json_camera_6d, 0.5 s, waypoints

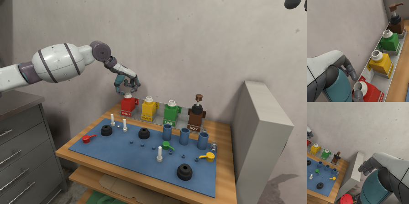R 175 -122 172, -3 90 44, 46 -38 80, 119, tips 21 -14 152, 30 130 154, 6 130 155. L -133 -45 869, -2 90 44, -84 22 -49, 15, tips 24 -32 134, 26 -80 135, 9 -56 80. Camera 472, 2 -90 -44
{"right": {"position": [0.175, -0.122, 0.172], "rotation": [-0.889, -0.223, 0.399, 0.456, -0.385, 0.802], "gripper": 0.119, "thumb": [0.021, -0.014, 0.152], "index": [0.030, 0.130, 0.154], "middle": [0.006, 0.130, 0.155]}, "left": {"position": [-0.133, -0.045, 0.869], "rotation": [0.540, 0.378, -0.752, -0.841, 0.219, -0.494], "gripper": 0.015, "thumb": [0.024, -0.032, 0.134], "index": [0.026, -0.080, 0.135], "middle": [0.009, -0.056, 0.080]}}

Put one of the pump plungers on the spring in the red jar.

{"right": {"position": [0.175, -0.122, 0.172], "rotation": [-0.889, -0.223, 0.399, 0.456, -0.385, 0.802], "gripper": 0.119, "thumb": [0.021, -0.014, 0.152], "index": [0.030, 0.130, 0.154], "middle": [0.006, 0.130, 0.155]}, "left": {"position": [-0.133, -0.045, 0.869], "rotation": [0.540, 0.378, -0.752, -0.841, 0.219, -0.494], "gripper": 0.013, "thumb": [0.024, -0.034, 0.133], "index": [0.026, -0.082, 0.135], "middle": [0.009, -0.054, 0.092]}}
